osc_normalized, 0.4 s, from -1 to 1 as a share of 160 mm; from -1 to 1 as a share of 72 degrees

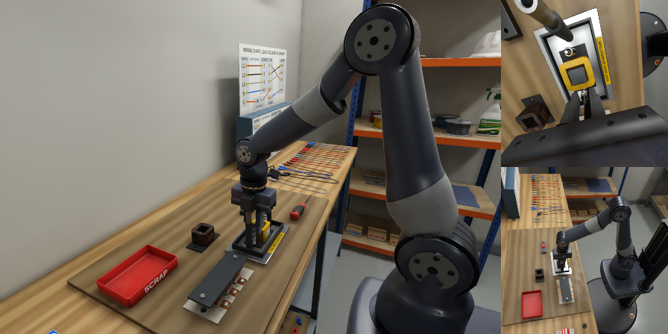R 445 -80 76, 0 0 -100, -100 4 0, 20. Base. Camera 194 477 489, 39 -85 -36, -91 -42 -1

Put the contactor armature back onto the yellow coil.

[0.002, 0.000, 0.038, 0.000, 0.000, 0.000, 0.52, 0.000, 0.000, 0.000]
